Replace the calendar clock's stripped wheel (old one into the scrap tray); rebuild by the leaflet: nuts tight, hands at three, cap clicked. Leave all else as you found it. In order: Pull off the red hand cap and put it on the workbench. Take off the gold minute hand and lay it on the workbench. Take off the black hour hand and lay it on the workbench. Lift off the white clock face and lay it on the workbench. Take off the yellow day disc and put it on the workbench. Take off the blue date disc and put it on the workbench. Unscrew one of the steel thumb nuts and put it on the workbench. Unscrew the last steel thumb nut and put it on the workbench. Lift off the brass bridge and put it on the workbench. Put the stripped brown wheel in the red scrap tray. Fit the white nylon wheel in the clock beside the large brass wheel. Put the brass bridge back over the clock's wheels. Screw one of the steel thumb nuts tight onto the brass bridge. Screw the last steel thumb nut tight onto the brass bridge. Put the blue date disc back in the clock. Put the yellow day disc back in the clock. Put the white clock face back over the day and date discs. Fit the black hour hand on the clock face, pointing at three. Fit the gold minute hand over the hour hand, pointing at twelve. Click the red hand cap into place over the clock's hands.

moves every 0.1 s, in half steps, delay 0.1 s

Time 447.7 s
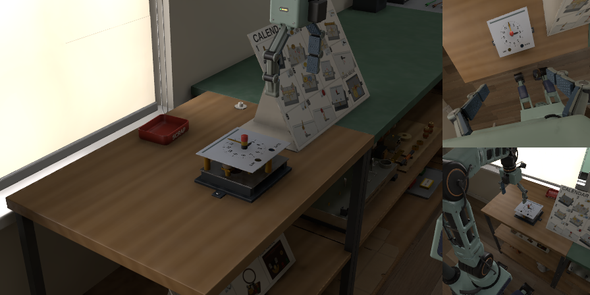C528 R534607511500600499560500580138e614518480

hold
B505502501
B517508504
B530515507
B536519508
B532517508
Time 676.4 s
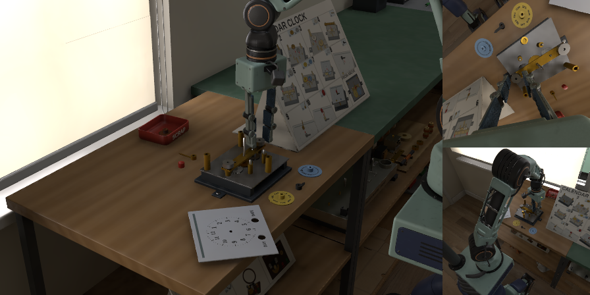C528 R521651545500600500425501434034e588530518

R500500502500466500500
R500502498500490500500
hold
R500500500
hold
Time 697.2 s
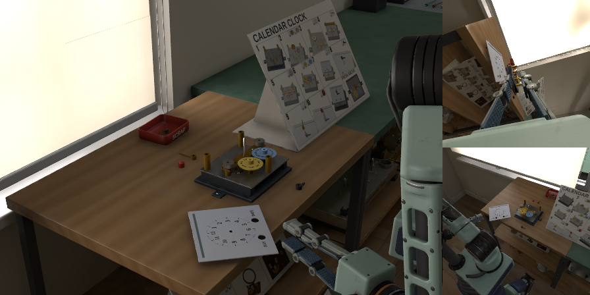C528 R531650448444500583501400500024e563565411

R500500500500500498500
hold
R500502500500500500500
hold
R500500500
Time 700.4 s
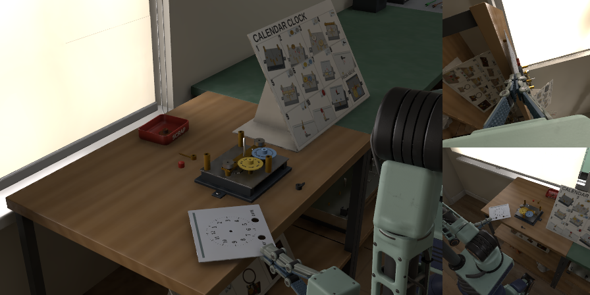C528 R522668459444500583500400499001e559580407

R500450502
R500430502500500502500
R501414504
R500412508
R496430519502502501500
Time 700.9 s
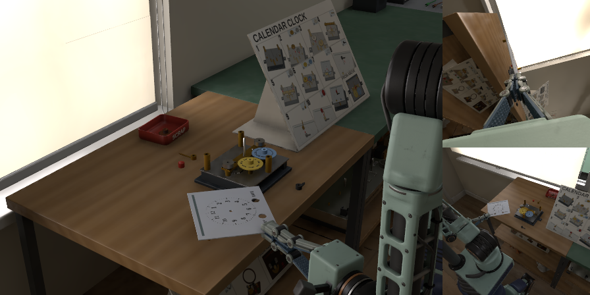C528 R522653460443501582499400501001e562564412

R493450530502506501500
R492466543502520501500
R491480556502536501500
R484490578502544501500
R482496597502546501500
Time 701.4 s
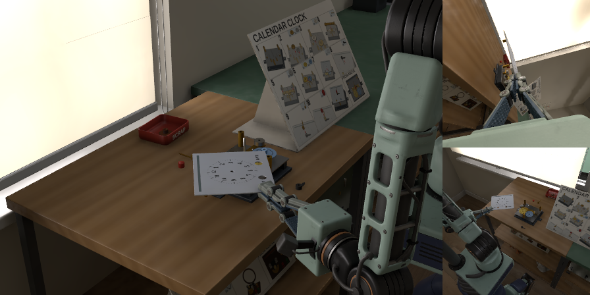C528 R521640469457501590500400501001e562553422

R480500606502546501500
R479500604500546500500
R483498594500544500500
R486498579500536500500
R491500556502530500500
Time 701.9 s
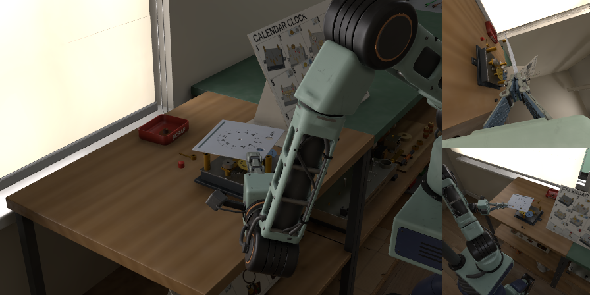C528 R515640496501500600500400500001e546557436

R494504536502522500500
R494512528500512502500
R495520524
R497520515
R499516504502498500500
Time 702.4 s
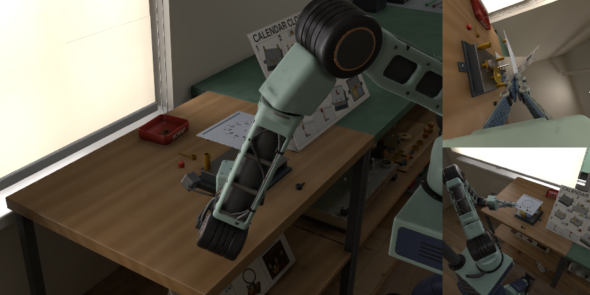C528 R513642507519500598501400500001e539563442

R500508500
hold
hold
R500506498
R500512498500502500500
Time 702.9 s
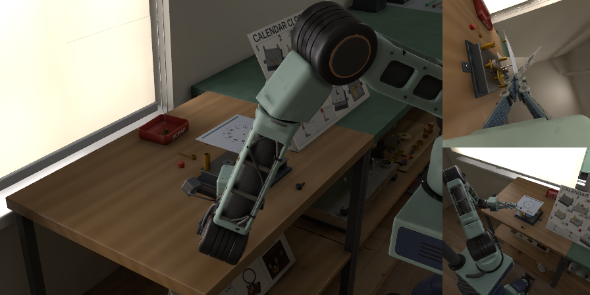C528 R513645508518500598500400500001e538565442

R500514500
R500512502
hold
R500502500
hold
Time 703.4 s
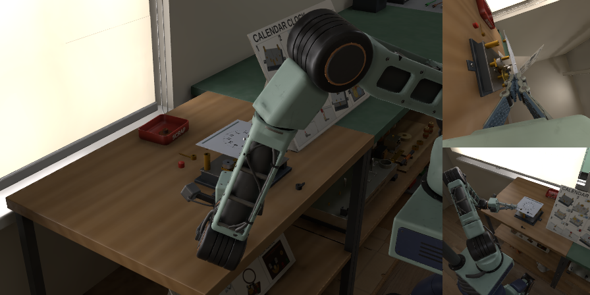C528 R513648508519500598500400500001e536567442

hold
R500508500e493508506
R500518500
R500520500
R500516500
R500508500
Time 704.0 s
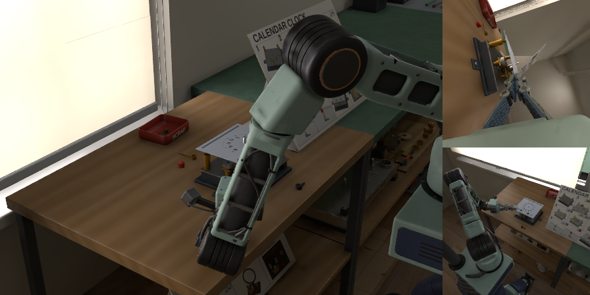C528 R513651508519500598500400500001e535570442

hold
R500500500
hold
hold
R500504500
R500508500
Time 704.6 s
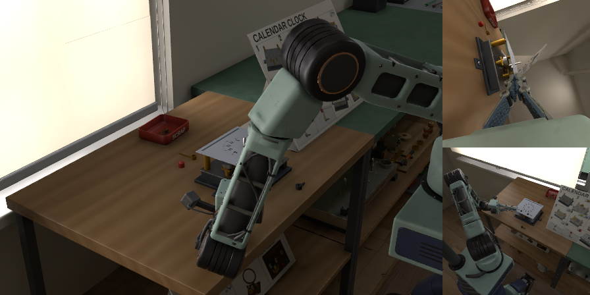C528 R513652508519500598500400500001e534571442

R500508500
hold
hold
hold
R500502500498500500518
hold
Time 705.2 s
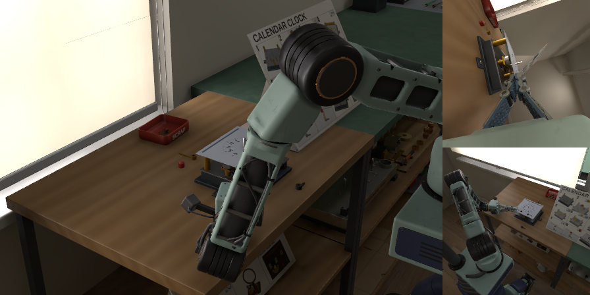C528 R513653508519499598500400500001e534572442

hold
hold
hold
hold
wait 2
R497498488
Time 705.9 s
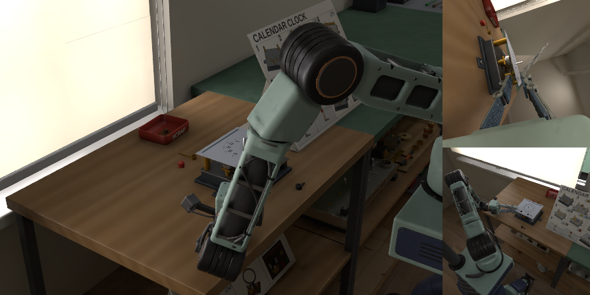C528 R513654508519500598500400500024e534572442

R496498476
R493500461
R491500453500500500506
R491492453
R493482461500502502500
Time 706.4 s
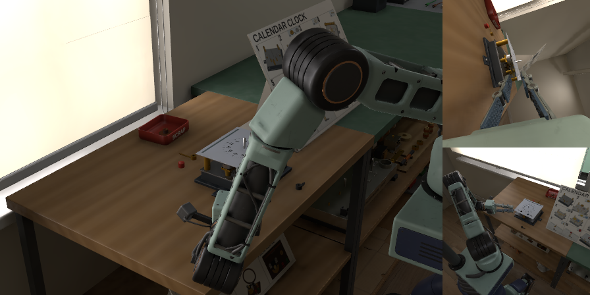C528 R511653499519501598500400501030e535573439

R496474476495512514500
R502466491491522525500
R510448506487532534500
R520440514485538539500
R523450519485536541500
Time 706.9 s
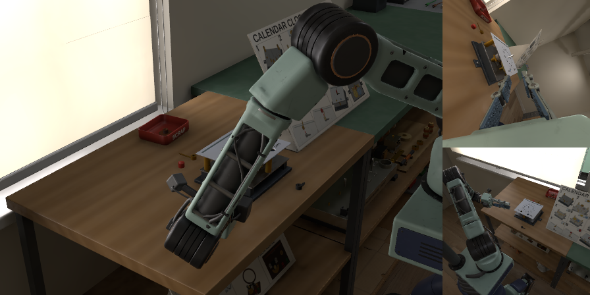C528 R512643495535514593521402506030e538565442

R523470519486534538500
R525484519483538541500
R527490520481544548500
R533494525478550553500
R535498527478550555500
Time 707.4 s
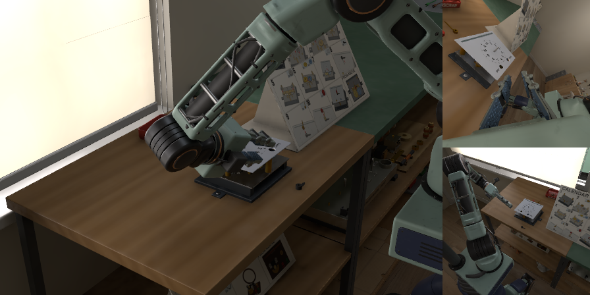C528 R519636500554547570561421505030e546547455

R538500532478550555500
R541502533478550555500
R543502535478550555500
R545502533476550555500
R543500533477550557500
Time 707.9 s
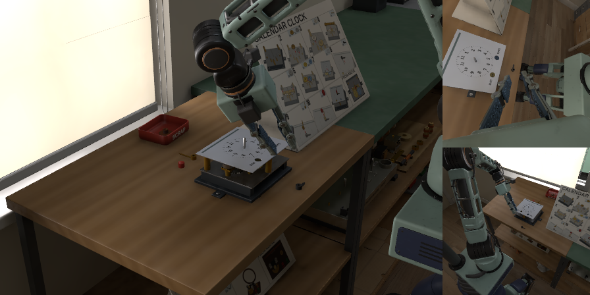C528 R530637509543585531590461480030e567528472

R541500533478548555500
R534504529481546550500
R526508523482542545500
R521516518487528532500
R516524515494514516500
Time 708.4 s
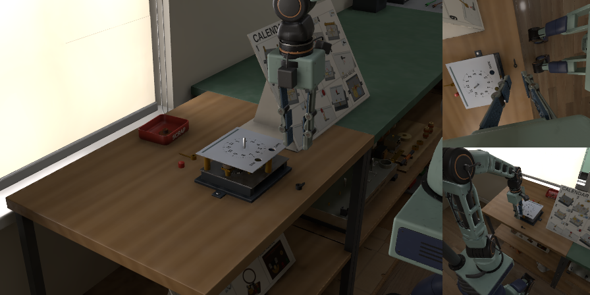C528 R539638517505600502583497445030e597518481

R508542508499506506500
R505562505
R504570501
R502568500
R500552500500498500500
